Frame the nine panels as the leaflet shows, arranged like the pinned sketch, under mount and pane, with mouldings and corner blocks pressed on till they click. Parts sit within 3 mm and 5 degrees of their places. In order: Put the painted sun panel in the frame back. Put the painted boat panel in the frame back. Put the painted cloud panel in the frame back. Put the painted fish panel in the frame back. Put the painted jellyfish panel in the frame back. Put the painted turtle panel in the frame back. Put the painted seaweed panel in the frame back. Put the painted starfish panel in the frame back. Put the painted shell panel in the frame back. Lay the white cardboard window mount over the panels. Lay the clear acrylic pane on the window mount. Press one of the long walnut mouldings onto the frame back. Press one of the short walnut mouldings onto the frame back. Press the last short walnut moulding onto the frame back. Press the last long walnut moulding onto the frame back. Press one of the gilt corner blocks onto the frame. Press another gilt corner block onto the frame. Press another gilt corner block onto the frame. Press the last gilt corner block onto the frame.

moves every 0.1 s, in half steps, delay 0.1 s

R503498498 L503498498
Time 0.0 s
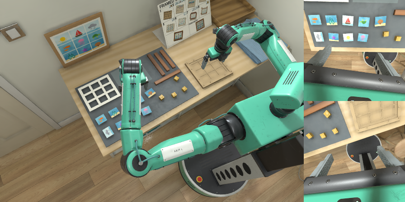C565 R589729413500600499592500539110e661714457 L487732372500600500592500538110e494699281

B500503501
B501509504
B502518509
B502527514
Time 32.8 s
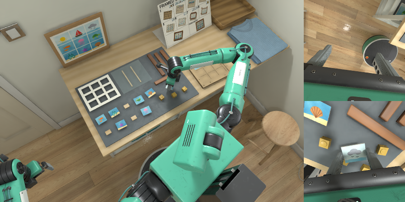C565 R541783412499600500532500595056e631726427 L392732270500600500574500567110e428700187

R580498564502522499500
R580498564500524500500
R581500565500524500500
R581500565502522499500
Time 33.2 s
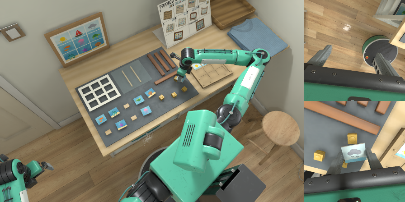C565 R559783427499600500549500587056e650724417 L392732270500600500574500567110e428699187

R580498564502522499500
R580498564500524500500
R580500564500524500500
R582500563502522499500
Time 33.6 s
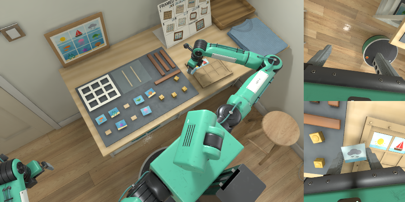C565 R577783441499600500564500577056e662724407 L392732270500600500574500567110e428699187

R581498565502522499500
R581498565500524500500
R580498564500524500500
R580500564502522499500
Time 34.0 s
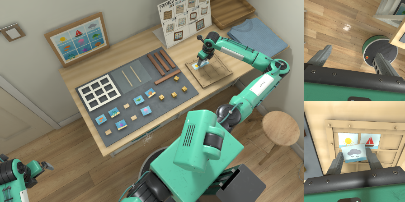C565 R596783456500600500576500565056e669723400 L392732270500600500574500567110e428699187

R578504563502522499500
R571520555502520499500
R558534547500518500500
R535536528500510500500
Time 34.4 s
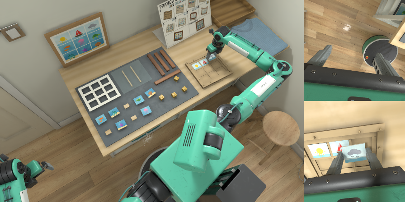C565 R612787469500600500586500552056e672723398 L392732270500600500574500567110e428699187

R512530509502504499500
R502516499
hold
hold
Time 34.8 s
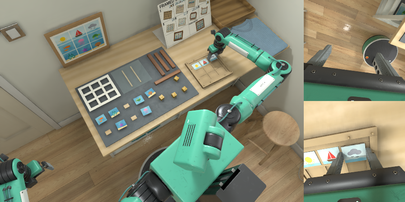C565 R615792471500600501587499548056e671723398 L392732270500600500574500567110e428699187

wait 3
R499498498
hold
R499498498
hold
hold
R500502496497500502500
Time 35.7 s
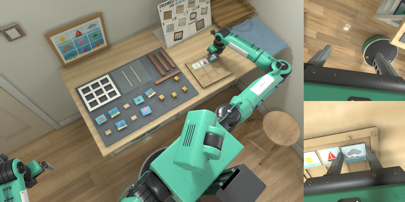C565 R615792471500600501587499549056e671723398 L392732270500600500574500567110e428699187

R499506494494500501500
R500506496496500500500
R502506499
R503504501
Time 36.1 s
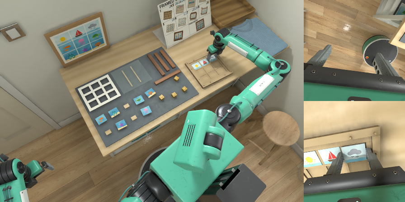C565 R615793471500600498587501549056e670723399 L392732270500600500574500567110e428699187

R504500502
R503500501504500500500
R500500500507500500500
R500500500506500499500
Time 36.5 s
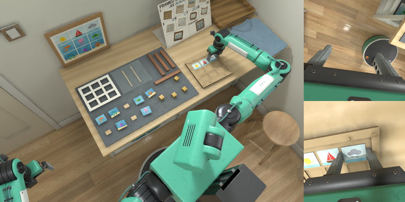C565 R615794471500600500587500549056e671723399 L392732270500600500574500567110e428699187

hold
hold
R499498498500500500504
hold
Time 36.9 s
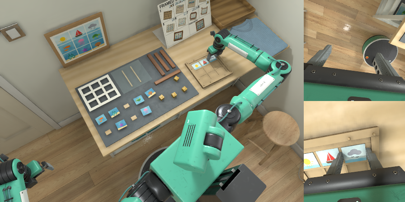C565 R615794471501600501587499549056e671723398 L392732270500600500574500567110e428699187

hold
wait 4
R502500499
R503500498
hold
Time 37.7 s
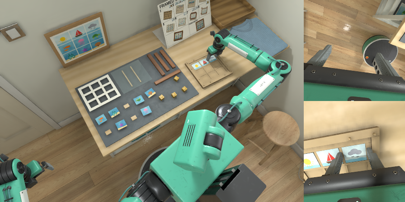C565 R615794471500600501587499549060e671723398 L392732270500600500574500567110e428699187

hold
R502500499
hold
R502498499
R502484499
R497468495500498500500
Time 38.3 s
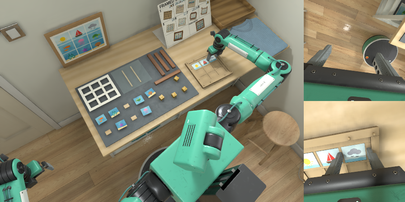C565 R615794471500600501587499549060e671723398 L392732270500600500574500567110e428699187

R475452482500492500500
R452446466500486500500
R429460452500482500500
R417482443500478500500
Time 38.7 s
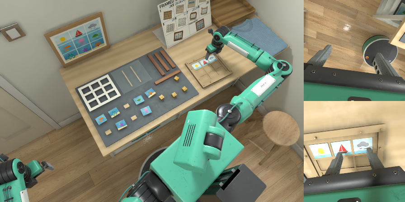C565 R608784466500600501584499555060e671722398 L392732270500600500574500567110e428699187

R413494441500476500500
R411498442500474500500
R411498442498476501500
R412500439498476501500
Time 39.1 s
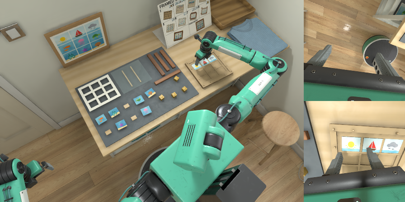C565 R587783454500600502572499570060e667723403 L392732270500600500574500567110e428699187

R412500439500476500500
R413498441500476500500
R413498441498476501500e444506546
R413498441498476501500e435506546
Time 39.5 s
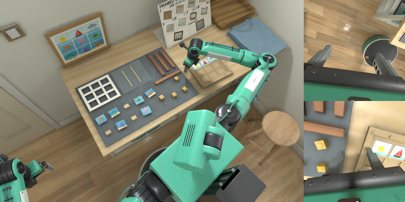C565 R567783440500600501557499582060e658726412 L392732270500600500574500567110e428699187

R411498442501474502500e427508546
R412500439500474500500e425510545
R412498439498476501500e416510543
R413498441498476501500e410510540
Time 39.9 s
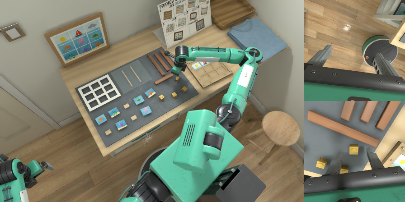C565 R547783427500600501540499591060e642727422 L392732270500600500574500567110e428699187

R413498441500476500500e403510537
R413498441500476500500e396508533
R411498442499476503500
R411498442499476503500
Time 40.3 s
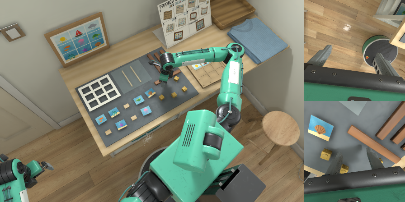C565 R527783415500600501523499597060e621729430 L392732270500600500574500567110e428699187

R413498441500476500500
R413498441500476500500
R413498441500476500500e392498502
R413498441498476501500
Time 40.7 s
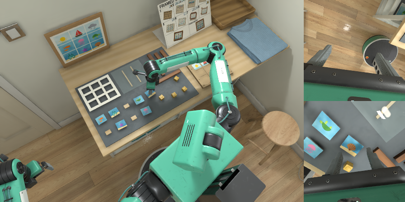C565 R506783402500600500504500600060e596731434 L392732270500600500574500567110e428699187

R413498441499476503500
R414498440501476502500
R415498441500476500500
R414498442500476500500
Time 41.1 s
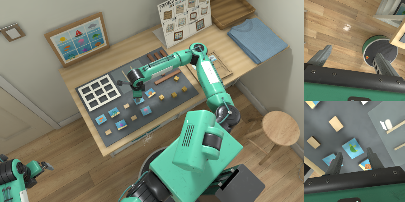C565 R486783388500600500485500599060e572731431 L392732270500600500574500567110e428700187

R413498441499474503500e399500460
R413498441499474503500e403496456
R414498442501476502500e407498451
R414500442501476502500e408500444
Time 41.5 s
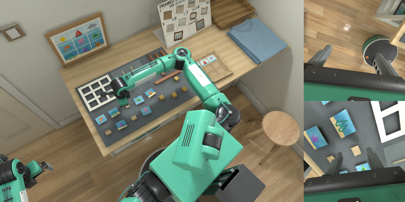C565 R466783376500600500466500594060e549731423 L392732270500600500574500567110e428699187

R414498442498476501500e413494441
R414498442498476501500
R418502445501478502500
R425508449501480502500
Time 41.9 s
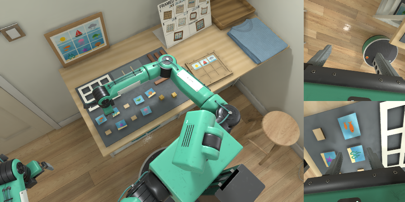C565 R446783363501600500449501586060e529730410 L392732270500600500574500567110e428699187

R452518466501486502500
R477520486501492502500
R495512499
R501502502499500503500
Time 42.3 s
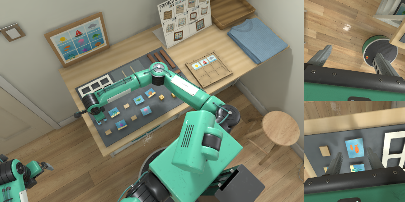C565 R436787356501600500442500581060e519732399 L392732270500600500574500567110e428699187

hold
hold
hold
hold
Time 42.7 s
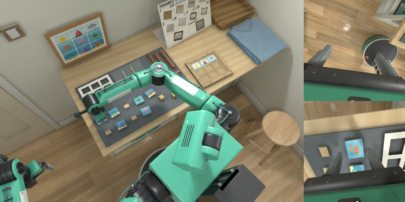C565 R436787356500600500442500581060e519732399 L392732270500600500574500567110e428699187

R504498502
hold
hold
hold
R503510501
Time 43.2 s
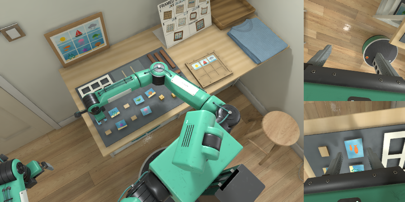C565 R436787357500600500442500581060e519732400 L392732270500600500574500567110e428699187

R504524502500502500500
R504526502
R503522501
R502512499
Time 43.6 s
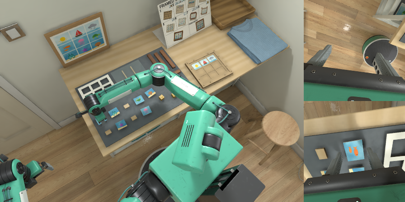C565 R436791357500600500442500582060e519735399 L392732270500600500574500567110e428699187

hold
hold
R504498500500502500484
hold
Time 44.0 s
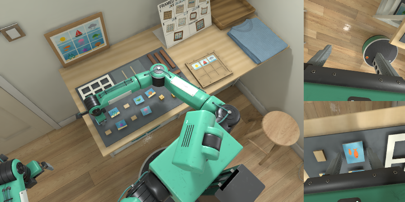C565 R436793357500600500442500582060e519736399 L392732270500600500574500567110e428699187

hold
hold
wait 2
R503484501
R507468503e499478503
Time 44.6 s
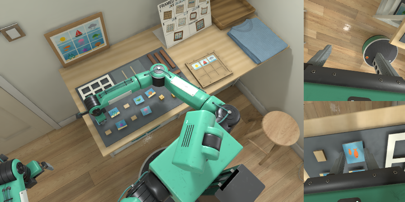C565 R436793357500600500443500582046e519736399 L392732270500600500574500567110e428699187

R530456515
R555452530
R575466543
R588482550500502500500
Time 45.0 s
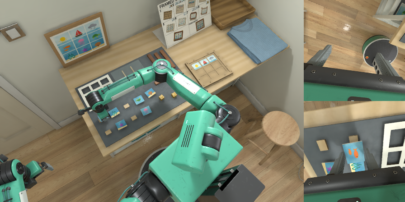C565 R442785360500600500443500582046e524731405 L391732270500600500574500567110e428699187

R594494551e577500561
R594498551e582496558
R594500551500502500500
R594500551
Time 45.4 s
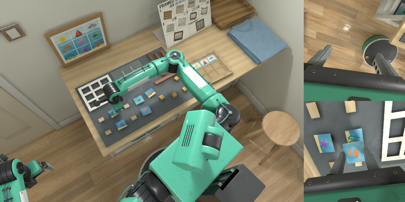C565 R462783371499600500444499583046e542730419 L392732270500600500574500567110e428699187

R592498552499502498500
R593498554
R595500553502502499500
R594500551e601494528
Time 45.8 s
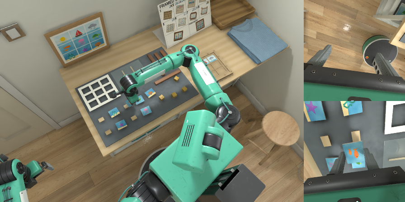C565 R482783382499600500445500584046e563731429 L392732270500600500574500567110e428700187

R594500551e601494521
R594498551499502498500e604498514
R594500551e608494509
R592500552500502500500
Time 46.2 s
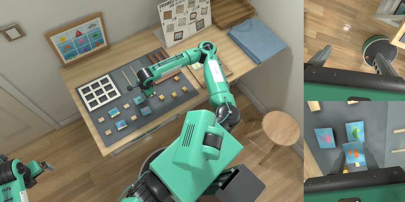C565 R503783394499600500446499584046e587731434 L392732270500600500574500567110e428699187

R593498549
R593496549502502499500
R594500551
R592500552
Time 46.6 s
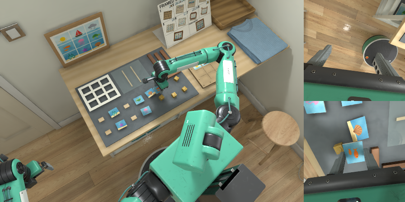C565 R523783405499600501447499585046e612729432 L392732270500600500574500567110e428700187

R591500550499502498500
R593500549e598486462
R594498551502502499500
R593498549
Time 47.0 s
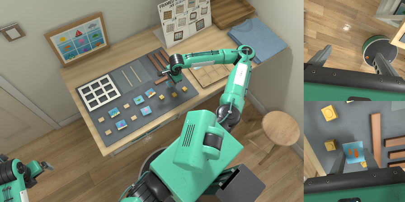C565 R544783416500600500448500586046e637728425 L392732270500600500574500567110e428699187

R591500550500502500500
R591498550500504500500
R591498550
R591500550
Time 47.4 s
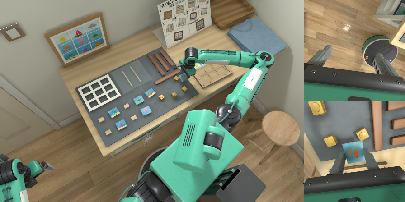C565 R564783427499600501450499587046e656725412 L392732270500600500574500567110e427699187

R593500549502502499500
R590504548
R581520545500502500500e539496460
R567534537e528500469
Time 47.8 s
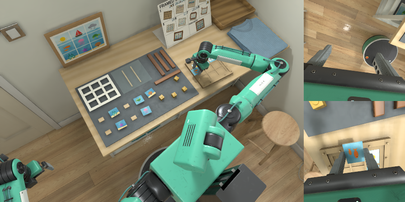C565 R585783438499600501451499587046e670722400 L392732270500600500574500567110e427699187

R541536522e514500485
R519530507e503500498
R503516501e498502501
hold
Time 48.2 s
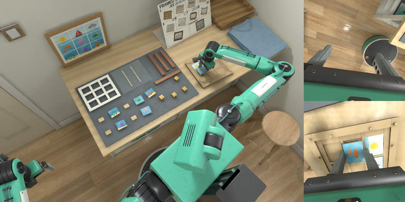C565 R595791444499600501451499587046e673722395 L392732270500600500574500567110e428699187

hold
R502498499
hold
hold
R501498497
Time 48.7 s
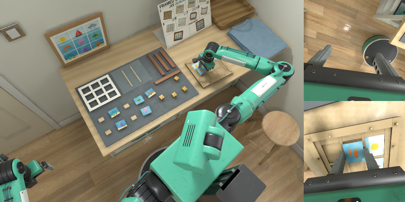C565 R594792444500600501451499587046e673722396 L392732270500600500574500567110e428699187

R498498497
hold
hold
hold
R500504496497500502500
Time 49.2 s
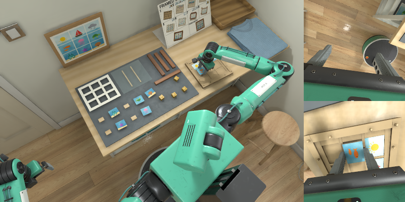C565 R594792444500600501451499587046e673722396 L392732270500600500574500567110e428699187

R499508494492500502500
R498508497
R500506500
R503504501
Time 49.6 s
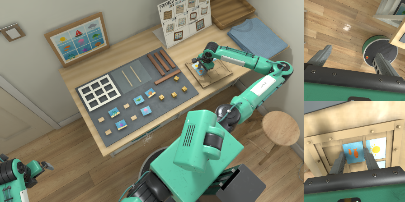C565 R593794443499600498451501587046e672723397 L392732270500600500574500567110e428699187

R504500502
R503500501504500500500
R501500497507500500500
R501500497506500499500
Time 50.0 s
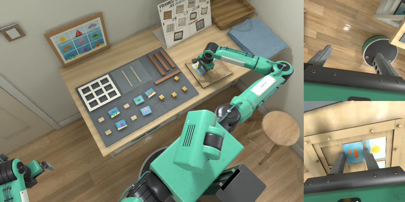C565 R594794443499600500451500587046e673722396 L392732270500600500574500567110e428699187

hold
hold
R500500500500500500504
hold
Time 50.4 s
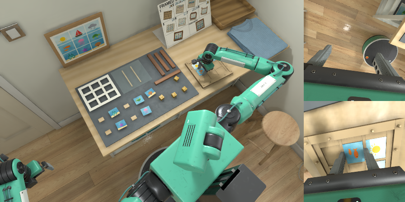C565 R594794443499600502451498587046e673722396 L392732270500600500574500567110e428699187

hold
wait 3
R502484499
R497468495
R478452478
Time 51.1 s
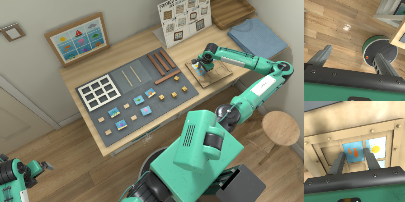C565 R594793444500600501451499587050e673722396 L392732270500600500574500567110e428699187

R456446461500500500503
R436460448500502500500
R423482439500502500505
R419496435
